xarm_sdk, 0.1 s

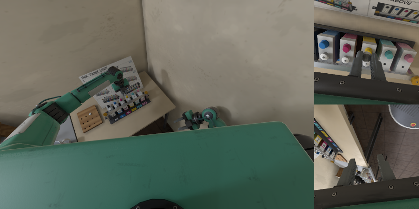R 316 -160 184, 4 67 -74, -82 -40 -41, 44. L 631 200 142, -1 0 -100, 47 -88 0, 16. Base. Head -6 61. Camera 120 -7 825, 49 -5 -87, -11 -99 0
right.set_servo_cartesian([315.6, -159.7, 183.7, -151.1, 32.2, -47.6])
right.set_gripper_position(338)
left.set_servo_cartesian([630.7, 200.3, 141.7, -179.9, 0.2, 28.3])
left.set_gripper_position(127)
base.move(0.0, 0.0, 0.0)
head.move(-6.1, 60.6)

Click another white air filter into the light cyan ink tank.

right.set_servo_cartesian([315.5, -160.2, 183.6, -151.1, 32.2, -47.6])
left.set_servo_cartesian([626.1, 147.3, 140.7, -180.0, 0.2, 28.2])
left.set_gripper_position(4)
head.move(-6.0, 60.6)
